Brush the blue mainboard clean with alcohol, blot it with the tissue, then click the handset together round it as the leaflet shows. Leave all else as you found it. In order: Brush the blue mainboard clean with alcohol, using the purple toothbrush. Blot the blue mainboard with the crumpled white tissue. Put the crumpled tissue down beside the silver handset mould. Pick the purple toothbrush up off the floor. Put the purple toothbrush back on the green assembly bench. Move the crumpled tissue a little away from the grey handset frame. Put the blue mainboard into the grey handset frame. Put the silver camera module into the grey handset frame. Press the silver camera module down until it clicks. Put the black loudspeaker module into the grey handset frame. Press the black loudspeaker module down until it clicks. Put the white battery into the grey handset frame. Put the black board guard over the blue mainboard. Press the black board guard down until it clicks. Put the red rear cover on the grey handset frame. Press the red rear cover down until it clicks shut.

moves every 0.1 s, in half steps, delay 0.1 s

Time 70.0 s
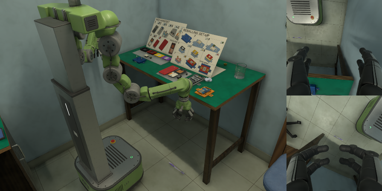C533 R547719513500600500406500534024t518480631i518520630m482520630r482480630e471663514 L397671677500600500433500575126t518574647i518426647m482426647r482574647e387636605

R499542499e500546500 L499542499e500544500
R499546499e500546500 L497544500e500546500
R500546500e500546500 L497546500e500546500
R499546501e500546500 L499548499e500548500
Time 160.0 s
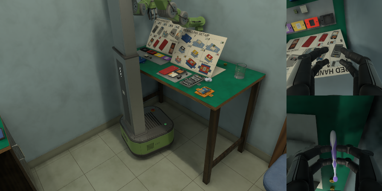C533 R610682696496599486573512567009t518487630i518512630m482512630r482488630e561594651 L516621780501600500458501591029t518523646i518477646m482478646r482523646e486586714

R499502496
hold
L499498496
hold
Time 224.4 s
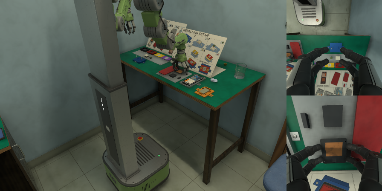C533 R560688622500600500440500580060t518462638i518537638m482538638r482462637e526603557 L465621681501600500441501581029t518523646i518477646m482478646r482523646e449586611

Rt500502500i500498500m500498500r500502500
Rt500505499i500494499m500493499r500507499
Rt500506499i500492499m500492499r500508499
hold
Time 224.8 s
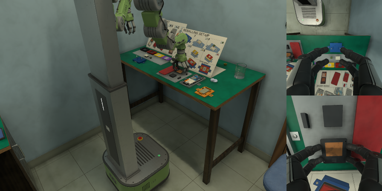C533 R560688622500600500440500580058t518463638i518537638m482537638r482463637e526603557 L465621681501600500441501581029t518523646i518477646m482478646r482523646e449586611

hold
R499502496r500507499
R500496494
R503486489
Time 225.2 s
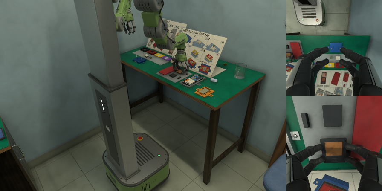C533 R560688623500600500440500580054t518465637i518535638m482535638r482465637e526603557 L465621681501600500441501581029t518523646i518477646m482478646r482523646e449586611

R510476481t500503499i500494498m500494498r500507498
R522472464t500504499i500493498m500493498r500508498
R536476444t500505498i500492497m500491497r500510497
R551484428
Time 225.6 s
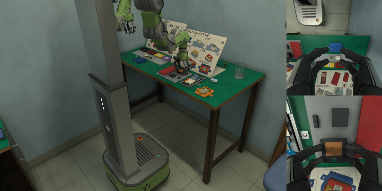C533 R564683617500600500440500580053t518466637i518534638m482534637r482465637e525605553 L465621681501600500441501581029t518523646i518477646m482478646r482523646e449586611

R559492416
R563498412t500506498i500491497m500490497
R560500414
R551502428
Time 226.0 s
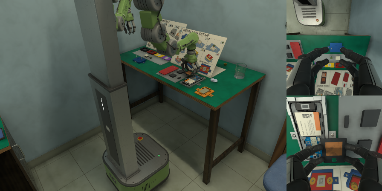C533 R576682600500600500440500580053t518466637i518534637m482534637r482465637e526608543 L465621681501600500441501581029t518523646i518477646m482478646r482523646e449586611

R539506441
R525508465
R511508482
R503504495
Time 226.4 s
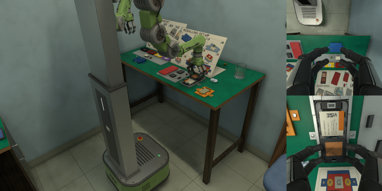C533 R583683590500600500440500580053t518466637i518534637m482534637r482465637e528609538 L465621681501600500441501581029t518523646i518477646m482478646r482523646e449586611

hold
R499500499
hold
hold
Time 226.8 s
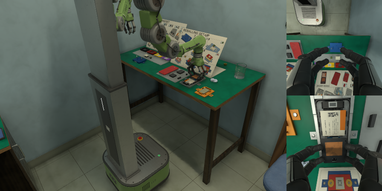C533 R584684590500600500440500580053t518466637i518534637m482534637r482465637e528609538 L465621681501600500441501581029t518523646i518477646m482478646r482523646e449586611

hold
R499502499
R499506499501502499500
R500508500
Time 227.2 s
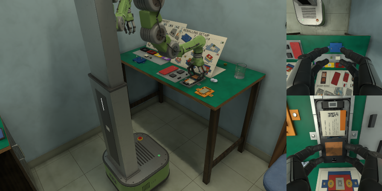C533 R584684590500600500440500580053t518466637i518534637m482534637r482465637e528609538 L465621681501600500441501581029t518523646i518477646m482478646r482523646e449586611

R501508499
R501506499
R497506497
hold
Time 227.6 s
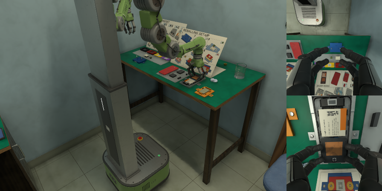C533 R584686590501600500440500580053t518466637i518534637m482534637r482465637e528609538 L465621681501600500441501581029t518523646i518477646m482478646r482523646e449586611

hold
R499498499m500490497r500511496
R499494499t500504500i500494499m500494499r500507499
R500490497t500499503i500501503m500501503r500500503
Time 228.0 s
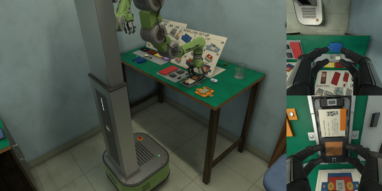C533 R584686590501600500440500580053t518465637i518534637m482535637r482465637e528609538 L465621681501600500441501581029t518523646i518477646m482478646r482523646e449586611

R500488497t500495505i500506505m500506505r500495505
Ri500507505m500507505r500494505
R499496499
R499498499m500502501
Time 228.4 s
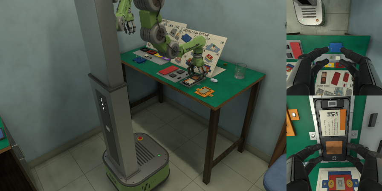C533 R584684590501600500441500580064t518461642i518540642m482540642r482460642e528609537 L465621681501600500441501581029t518523646i518477646m482478646r482523646e449586611

hold
Rt500501498i500497496m500497496r500503496
Rt500505493i500495493m500495493r500509489
Ri500495493m500495493r500505493
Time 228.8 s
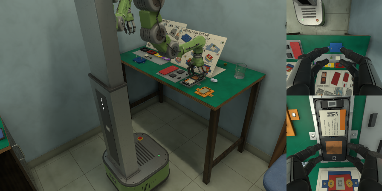C533 R584684590501600500440500580062t518461641i518539641m482539641r482461641e528609537 L465621681501600500441501581029t518523646i518477646m482478646r482523646e449586611

Rt500503495i500495493m500495493r500504493
Ri500495494m500495494r500503496
Rt500500499
Rt500501498
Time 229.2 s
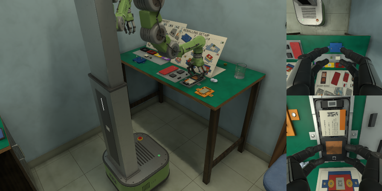C533 R584684590501600500440500580051t518465635i518532632m482532632r482468632e528609537 L465621681501600500441501581029t518523646i518477646m482478646r482523646e449586611

Rt500502496
Rt500503497i500499500
Rt500501502i500496499m500496499r500504499
Rt500500501i500499500m500499500r500500499
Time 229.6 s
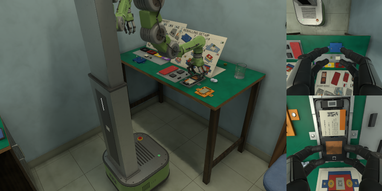C533 R584684590501600500440500580048t518468631i518531631m482531631r482469631e528609537 L465621681501600500441501581029t518523646i518477646m482478646r482523646e449586611

R499504499t500501499i500501500m500501500r500499500
R500510497m500502500
R499514496m500501500
R497518497
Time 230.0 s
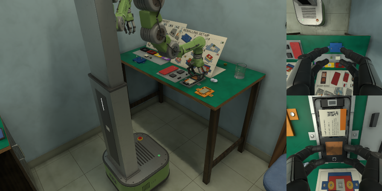C533 R584686590501600500440500580046t518469631i518531631m482531630r482469630e528609537 L465621681501600500441501581029t518523646i518477646m482478646r482523646e449586611

R497520497
R497520497
R498526494
R498534494
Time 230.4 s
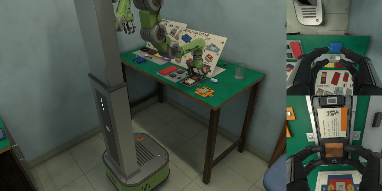C533 R584688590501600501441500580046t518469630i518531629m482531630r482469630e528609538 L465621681501600500441501581029t518523646i518477646m482478646r482523646e449586611

R498536494500500503500t500501501
R498536494i500501503m500500503r500501502
R498536494t500501503i500501504m500501503
Rr500501503
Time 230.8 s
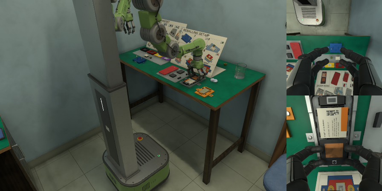C533 R584688590501600501440500580047t518468629i518531628m482531629r482468629e529609538 L464621680501600500441501581029t518523646i518477646m482478646r482523646e449586611

hold
Rt500502504i500501505m500501504r500501504
R498534494t500499506i500505508m500505507r500497507
R498526494t500493512i500512516m500512515r500490515
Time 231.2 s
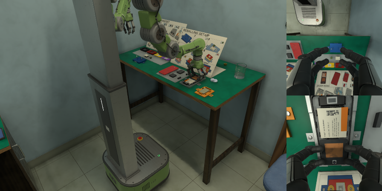C533 R584688590501600501440500580047t518469630i518531629m482531630r482469630e529609538 L464621680501600500441501581029t518523646i518477646m482478646r482523646e449586611

R496516496t500484517i500517520m500517519r500486519
R490502501t500481515i500525517m500526516r500476517
R481496509t500481509i500528511m500527510r500475511
R460496527t500490502i500526504m500512501r500476505
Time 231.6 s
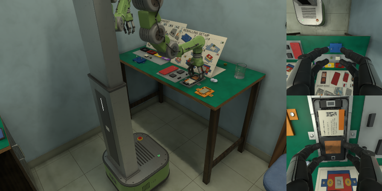C533 R583684591502600502440500580072t519454647i518542649m482548649r482464647e528609538 L464621681501600500441501581029t518523646i518477646m482478646r482523646e449586611

R439492543t500498499i500504498m500500498r500479501
R423488558t500499499i500497497m500496498r500487499
R417484569501500501500t500500499m500497498r500498498
R414488571i500498498r500506497
